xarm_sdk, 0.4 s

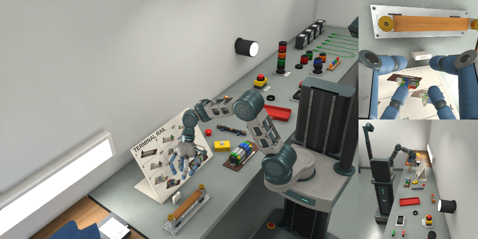R 406 -391 947, 34 2 -94, 70 -68 24, 53, tips 0 -36 157, 36 0 157, 0 36 157, -36 0 158. Base. Camera 1207 433 2015, -58 -59 -56, -66 74 -9
arm.set_servo_cartesian([406.4, -391.2, 946.7, 165.7, -14.1, 49.4])
arm.set_gripper_position(281)
arm.move_thumb(0.0, -36.2, 157.3)
arm.move_index(36.3, 0.0, 157.1)
arm.move_middle(0.0, 35.8, 157.1)
arm.move_ring(-36.4, 0.0, 157.5)
base.move(0.0, 0.0, 0.0)

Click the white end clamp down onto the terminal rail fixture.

arm.set_servo_cartesian([405.8, -391.1, 947.0, 165.6, -14.1, 49.3])
arm.set_gripper_position(283)
arm.move_thumb(0.0, -36.2, 157.6)
arm.move_index(36.4, 0.0, 157.3)
arm.move_middle(0.0, 36.1, 157.2)
arm.move_ring(-36.8, 0.0, 157.6)
base.move(7.8, 0.0, 0.0)
